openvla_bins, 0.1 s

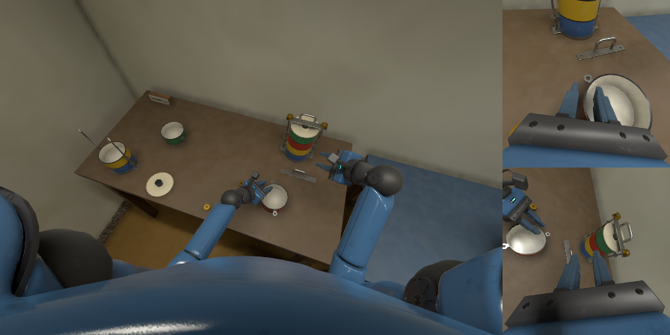R 241 -25 693, -34 -25 91, 27 -95 -16, 26. L 66 83 898, 61 -15 78, 65 66 -38, 30. Base. Camera 1617, 0 -50 -87

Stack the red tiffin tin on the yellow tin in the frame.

128 128 128 128 128 128 72 128 128 128 128 128 128 7 128 128 128
